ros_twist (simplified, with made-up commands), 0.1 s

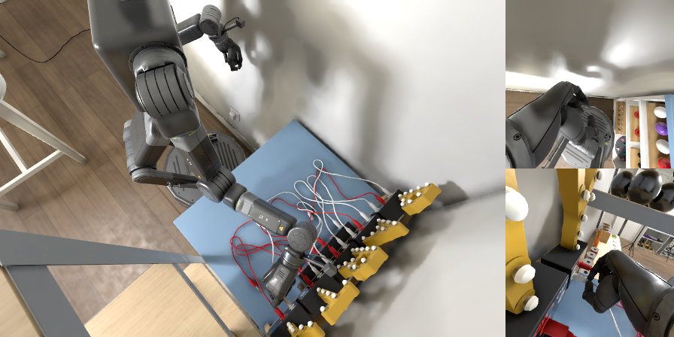R 155 -735 104, -4 -46 -89, -87 -43 26, 0, tips 18 37 106, 19 53 109, 7 45 62, -11 43 56, -22 42 51. L 260 114 110, 3 -64 -77, -54 -66 52, 8, tips 18 -31 106, 18 -63 108, 7 -44 74, -10 -41 66, -21 -39 60. Base. Camera 77 -608 940, 13 33 -94, 95 -30 3

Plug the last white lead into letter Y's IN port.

right_twist: {linear: {x: 0.000, y: 0.000, z: 0.000}, angular: {x: 0.00, y: 0.00, z: 0.00}}
right_gripper: {position: 0.001}
right_thumb: {thumb_x: 0.000, thumb_y: -0.013, thumb_z: 0.000}
right_index: {index_x: 0.000, index_y: 0.020, index_z: -0.001}
right_middle: {middle_x: 0.000, middle_y: 0.000, middle_z: 0.000}
right_ring: {ring_x: 0.000, ring_y: 0.000, ring_z: 0.000}
right_little: {little_x: 0.000, little_y: 0.000, little_z: 0.000}
left_twist: {linear: {x: 0.000, y: 0.000, z: 0.000}, angular: {x: 0.00, y: 0.00, z: 0.00}}
left_gripper: {position: 0.008}
left_thumb: {thumb_x: 0.000, thumb_y: 0.000, thumb_z: 0.000}
left_index: {index_x: 0.000, index_y: 0.000, index_z: 0.000}
left_middle: {middle_x: 0.000, middle_y: 0.000, middle_z: 0.000}
left_ring: {ring_x: 0.000, ring_y: 0.000, ring_z: 0.000}
left_little: {little_x: 0.000, little_y: 0.000, little_z: 0.000}
cmd_vel: {linear: {x: 0.000, y: 0.000}, angular: {z: 0.00}}
